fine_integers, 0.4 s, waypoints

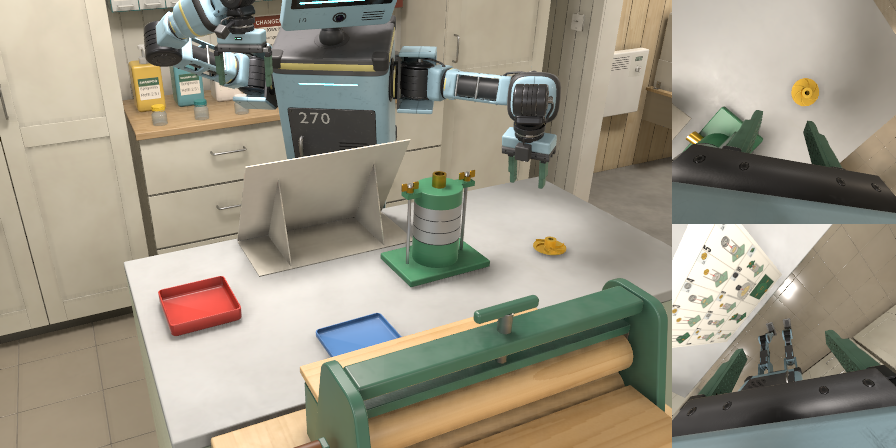R 403 -160 397, 0 0 -100, 0 -100 0, 110. L 463 538 195, -19 9 -98, 42 91 0, 58. Base. Camera 1927 348 794, -88 -16 -45, -18 98 -2
40250,-15990,39738,-31388,39,-1,11000,46277,53831,19496,-6261,-28608,-753,5829,0,0,0

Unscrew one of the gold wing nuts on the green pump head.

40230,-15999,39757,-31390,39,-4,11000,48788,46536,25421,1966,-30321,131,5829,20,-25,-3
